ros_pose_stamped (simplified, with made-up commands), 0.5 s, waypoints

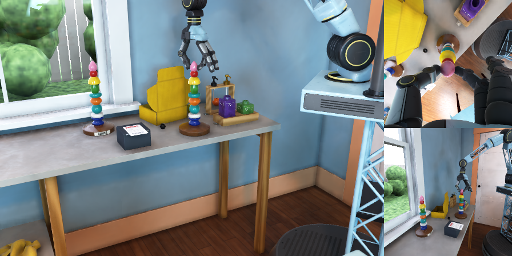R 704 1 317, 1 1 -100, -100 -2 -1, 29, tips 0 -28 175, 30 95 177, 0 24 177, -30 99 175. Camera -100 1554 666, 44 -83 -35, -89 -46 -1
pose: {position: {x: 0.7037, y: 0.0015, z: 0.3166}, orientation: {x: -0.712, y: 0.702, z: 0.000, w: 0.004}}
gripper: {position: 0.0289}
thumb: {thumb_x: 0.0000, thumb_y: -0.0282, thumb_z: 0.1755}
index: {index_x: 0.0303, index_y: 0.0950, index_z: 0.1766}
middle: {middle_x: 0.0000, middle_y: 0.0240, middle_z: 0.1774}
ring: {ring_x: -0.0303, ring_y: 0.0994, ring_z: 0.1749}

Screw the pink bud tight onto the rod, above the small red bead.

pose: {position: {x: 0.7021, y: 0.0018, z: 0.3155}, orientation: {x: -0.712, y: 0.702, z: 0.000, w: 0.004}}
gripper: {position: 0.0330}
thumb: {thumb_x: 0.0000, thumb_y: -0.0308, thumb_z: 0.1749}
index: {index_x: 0.0303, index_y: 0.0949, index_z: 0.1767}
middle: {middle_x: 0.0000, middle_y: 0.0261, middle_z: 0.1780}
ring: {ring_x: -0.0303, ring_y: 0.0992, ring_z: 0.1750}
